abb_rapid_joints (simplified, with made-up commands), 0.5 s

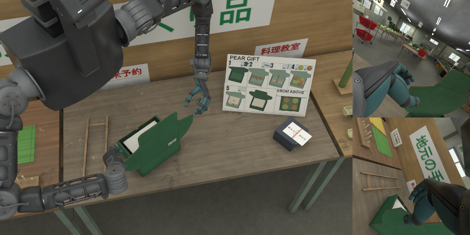R joints 26 40 -67 112 94 -83 -128, 209 -43 1078, -12 50 -85, -99 4 17, 42, tips 15 18 124, 21 75 125, 4 75 125, -12 76 122. L joints -32 86 -48 98 41 56 73, 208 356 1053, 6 -90 -43, -100 -5 -2, 42, tips 15 -18 125, 24 -75 126, 6 -75 125, -10 -40 66. Torso joints 646. Base. Camera 890 -323 2349, -44 37 -82, 69 73 -4
T_ROB_R: MoveAbsJ [25.8,40.3,-66.8,112.4,93.8,-83.1,-127.5], v10, fine, tool0;
T_ROB_R: g_MoveTo 42.0;
T_ROB_R: Set_thumb [15.0,18.1,124.0];
T_ROB_R: Set_index [20.7,74.7,125.3];
T_ROB_R: Set_middle [4.1,75.5,125.5];
T_ROB_R: Set_ring [-12.0,75.9,121.9];
T_ROB_L: MoveAbsJ [-32.1,85.5,-48.2,97.8,41.3,55.6,73.0], v10, fine, tool0;
T_ROB_L: g_MoveTo 42.3;
T_ROB_L: Set_thumb [15.4,-18.2,124.8];
T_ROB_L: Set_index [23.9,-75.4,125.5];
T_ROB_L: Set_middle [6.0,-75.5,125.2];
T_ROB_L: Set_ring [-10.2,-40.0,65.6];
Set_torso [645.7];
Set_base [0.0,0.0,0.0];

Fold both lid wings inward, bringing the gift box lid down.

T_ROB_R: MoveAbsJ [26.0,39.7,-69.2,111.9,89.3,-83.6,-129.3], v50, fine, tool0;
T_ROB_R: g_MoveTo 42.2;
T_ROB_R: Set_thumb [15.2,17.9,124.0];
T_ROB_R: Set_index [20.7,74.9,125.3];
T_ROB_R: Set_middle [4.3,75.2,124.8];
T_ROB_R: Set_ring [-12.0,75.7,121.9];
T_ROB_L: MoveAbsJ [-30.1,82.2,-47.5,94.4,37.6,53.9,74.0], v40, fine, tool0;
T_ROB_L: g_MoveTo 42.2;
T_ROB_L: Set_thumb [15.5,-18.0,124.8];
T_ROB_L: Set_index [23.8,-75.5,125.5];
T_ROB_L: Set_ring [-10.2,-40.0,65.7];
Set_base [0.0,0.1,0.0];
